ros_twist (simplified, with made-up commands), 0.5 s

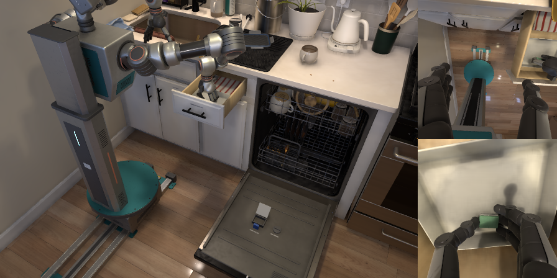R 391 -379 755, 0 0 -100, -5 -100 0, 32, tips 0 -22 144, 23 20 145, 0 27 147, -23 23 146. L 405 -90 1037, 0 0 -100, 0 -100 0, 126, tips 0 76 145, 23 -74 147, 0 -74 147, -23 -74 147. Base. Camera -862 -1103 1801, 64 37 -67, 49 -87 -1

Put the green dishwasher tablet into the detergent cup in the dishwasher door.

right_twist: {linear: {x: 0.002, y: -0.024, z: 0.151}, angular: {x: 0.00, y: 0.00, z: 0.00}}
right_gripper: {position: 0.017}
right_thumb: {thumb_x: 0.000, thumb_y: -0.007, thumb_z: 0.003}
right_index: {index_x: 0.000, index_y: 0.000, index_z: 0.002}
right_middle: {middle_x: 0.000, middle_y: 0.005, middle_z: 0.003}
right_ring: {ring_x: 0.000, ring_y: 0.002, ring_z: 0.002}
left_twist: {linear: {x: 0.000, y: 0.000, z: 0.000}, angular: {x: 0.00, y: 0.00, z: 0.00}}
left_gripper: {position: 0.126}
left_thumb: {thumb_x: 0.000, thumb_y: 0.000, thumb_z: 0.000}
left_index: {index_x: 0.000, index_y: 0.000, index_z: 0.000}
left_middle: {middle_x: 0.000, middle_y: 0.000, middle_z: 0.000}
left_ring: {ring_x: 0.000, ring_y: 0.000, ring_z: 0.000}
cmd_vel: {linear: {x: 0.000, y: 0.000}, angular: {z: 0.000}}
